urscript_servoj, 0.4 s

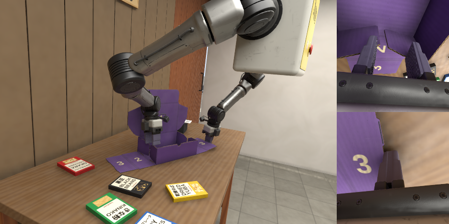R joints 39 56 -98 106 26 -55 92, 324 -312 21, 19 -7 -98, -25 -97 2, 0. L joints 59 20 -101 83 70 -73 -37, 438 68 83, -16 5 -99, -95 28 17, 47. Torso joints 505. Base. Camera -136 803 424, 55 -81 -21, -82 -57 8
servoj([0.6761, 0.9783, -1.7122, 1.8564, 0.4620, -0.9655, 1.6023]) # right
rq_move(255) # right
servoj([1.0352, 0.3469, -1.7625, 1.4563, 1.2191, -1.2733, -0.6466]) # left
rq_move(126) # left
set_torso([0.505])
set_base([0.000, 0.000, 0.0000])

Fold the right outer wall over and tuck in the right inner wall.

servoj([0.6654, 1.0688, -1.6444, 1.9828, 0.4707, -0.8803, 1.6945]) # right
rq_move(222) # right
servoj([1.0214, 0.3461, -1.7680, 1.4401, 1.2121, -1.2567, -0.6550]) # left
rq_move(122) # left
